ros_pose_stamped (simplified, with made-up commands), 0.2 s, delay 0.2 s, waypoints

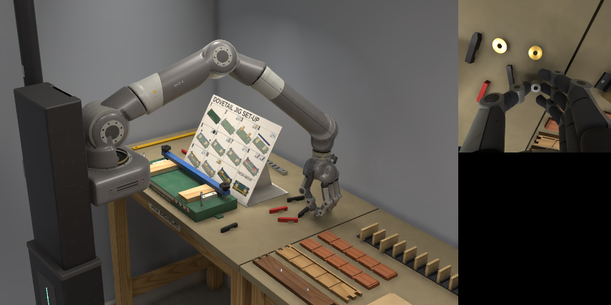R 672 -274 49, 0 0 -100, 19 -98 0, 16, tips 0 -19 176, 30 15 177, 0 21 179, -30 14 177. Base. Camera -738 -1483 1053, 59 70 -40, 76 -65 0
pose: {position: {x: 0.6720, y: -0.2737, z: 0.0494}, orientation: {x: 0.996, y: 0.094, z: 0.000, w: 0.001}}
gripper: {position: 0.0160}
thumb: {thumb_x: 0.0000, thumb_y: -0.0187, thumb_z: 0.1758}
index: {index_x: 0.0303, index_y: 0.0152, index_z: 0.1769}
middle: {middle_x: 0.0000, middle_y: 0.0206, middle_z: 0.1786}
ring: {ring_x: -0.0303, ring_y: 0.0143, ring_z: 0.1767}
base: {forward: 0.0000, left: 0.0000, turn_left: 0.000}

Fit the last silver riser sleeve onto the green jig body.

pose: {position: {x: 0.6554, y: -0.2585, z: 0.0585}, orientation: {x: 0.995, y: 0.095, z: 0.000, w: -0.001}}
gripper: {position: 0.0010}
thumb: {thumb_x: 0.0000, thumb_y: -0.0181, thumb_z: 0.1750}
index: {index_x: 0.0303, index_y: 0.0171, index_z: 0.1774}
middle: {middle_x: 0.0000, middle_y: 0.0144, middle_z: 0.1768}
ring: {ring_x: -0.0303, ring_y: 0.0163, ring_z: 0.1773}
